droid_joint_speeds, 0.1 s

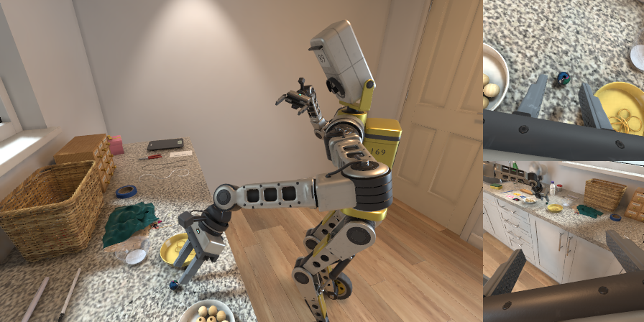R joints 38 46 2 135 -68 72 -27, 319 -108 290, 18 95 -24, 95 -10 30, 110. L joints 73 109 -86 99 -121 52 61, 326 688 49, 37 52 -77, 82 -57 0, 44. Torso joints 407. Camera 12 970 507, 43 -81 -41, -89 -46 -2

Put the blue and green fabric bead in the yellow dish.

[0.00, 0.00, 0.00, 0.00, 0.00, 0.00, 0.00, 0.00, -0.05, -0.13, -0.10, -0.19, -0.03, -0.16, 0.03, 0.60, 0.000]
